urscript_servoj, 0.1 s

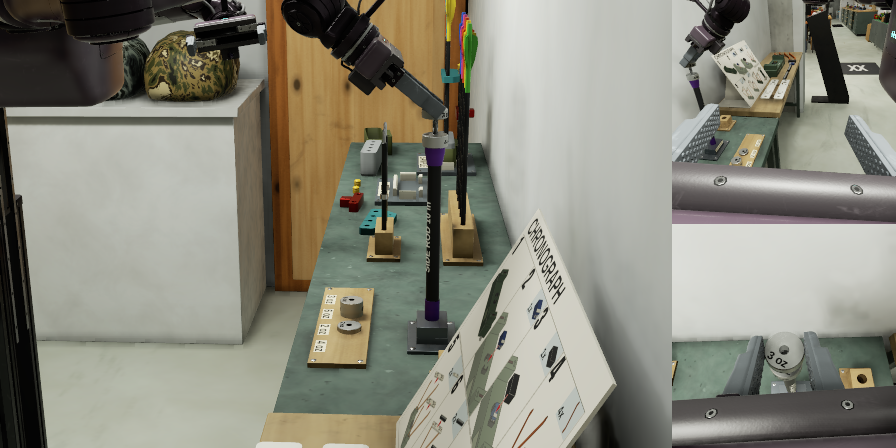R joints 92 61 -85 113 -62 -35 -46, 612 -237 342, 77 -2 -64, -3 -100 0, 34. L joints -49 54 48 139 -50 52 -138, 296 156 382, 9 -99 -7, -99 -8 -14, 110. Torso joints 781. Base. Camera 478 -1564 583, 0 96 -29, 100 0 -1
servoj([1.6071, 1.0622, -1.4836, 1.9783, -1.0822, -0.6160, -0.8072]) # right
rq_move(176) # right
servoj([-0.8471, 0.9389, 0.8361, 2.4296, -0.8721, 0.9154, -2.4144]) # left
rq_move(0) # left
set_torso([0.781])
set_base([0.000, 0.000, 0.0000])

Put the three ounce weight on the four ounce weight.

servoj([1.5965, 1.0613, -1.4888, 1.9746, -1.0650, -0.6242, -0.8179]) # right
rq_move(198) # right
set_base([0.000, 0.000, 0.0001])
